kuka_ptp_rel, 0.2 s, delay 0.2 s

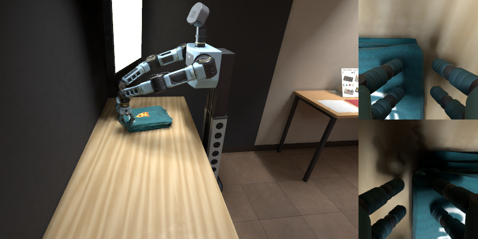R joints 72 17 -104 45 -90 64 19, 583 -178 68, 1 0 -100, -98 -20 -1, 30, tips 19 -23 131, 19 23 131, -19 23 131, -19 -23 131. L joints 70 -6 -105 35 88 -66 -124, 547 5 69, 1 0 -100, 98 19 1, 30, tips 19 23 131, 19 -23 131, -19 -23 131, -19 23 131. Torso joints 803. Base. Camera 425 1258 778, -17 -86 -48, -98 18 4

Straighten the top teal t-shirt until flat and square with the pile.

R: PTP_REL {A1 -0.13, A2 -0.73, A3 0.28, A4 -1.50, A5 -0.06, A6 -0.77, A7 -0.70}
R: GRIP(31.7)
R: SET_index({index_x 0.0, index_y 1.0, index_z 0.3})
L: PTP_REL {A1 -0.16, A2 -0.91, A3 0.09, A4 -2.09, A5 -0.40, A6 0.47, A7 -0.92}
L: GRIP(31.0)
L: SET_middle({middle_x 0.0, middle_y -1.2, middle_z 0.0})
